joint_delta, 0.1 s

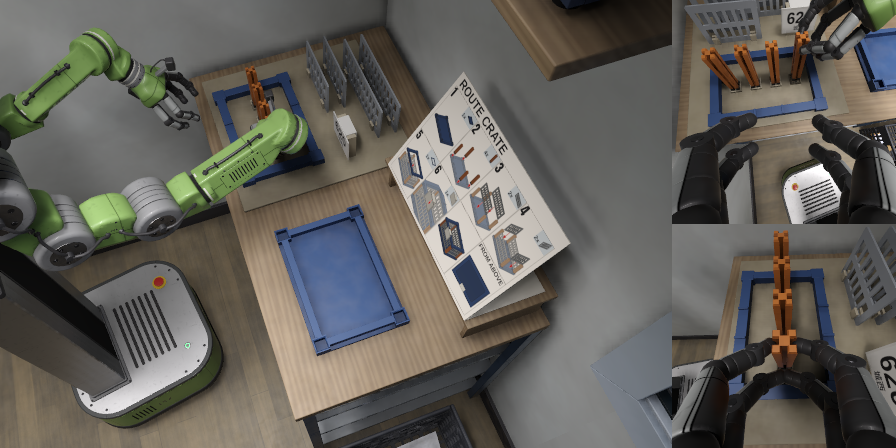R joints -5 13 40 46 72 -106 51, 607 4 136, 11 63 -76, 99 -17 0, 16, tips 19 -15 146, 18 17 146, -18 5 141, -18 -5 141. L joints -9 -51 66 104 38 -103 112, 445 115 203, 53 -19 -83, -34 -94 0, 59, tips 18 37 147, 18 -37 147, -18 -37 147, -18 37 147. Torso joints 768. Base. Camera 328 -838 1268, 22 42 -88, 87 -49 -2

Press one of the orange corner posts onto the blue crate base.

R527453568533518455570485t500530484i500459474m500473482r500527482 L499498500502499500501501t500499500i500500500m500500500r500500500 B500500500
